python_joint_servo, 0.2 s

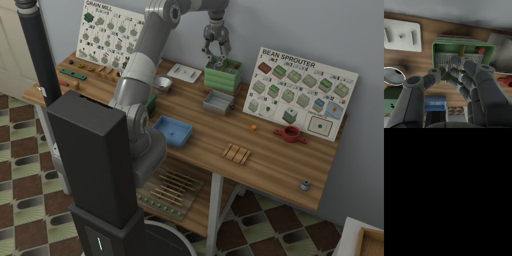R joints -14 57 -21 58 -10 83 55, 762 23 176, -5 -8 -100, 12 -99 8, 8, tips 0 -17 176, 30 14 178, 0 15 178, -30 14 178. Torso joints 817. Base. Camera -669 -621 1282, 63 33 -70, 48 -87 2
arm.servo_j([-0.240, 1.001, -0.367, 1.009, -0.180, 1.457, 0.968])
arm.gripper.move(0.008)
arm.move_thumb(0.000, -0.017, 0.176)
arm.move_index(0.030, 0.014, 0.178)
arm.move_middle(0.000, 0.015, 0.178)
arm.move_ring(-0.030, 0.014, 0.178)
torso.move(0.817)
base.move(0.000, 0.000, 0.000)

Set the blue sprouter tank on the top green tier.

arm.servo_j([-0.240, 0.990, -0.371, 0.995, -0.194, 1.491, 0.956])
arm.move_thumb(0.000, -0.016, 0.175)
arm.move_index(0.030, 0.014, 0.177)
arm.move_ring(-0.030, 0.014, 0.177)
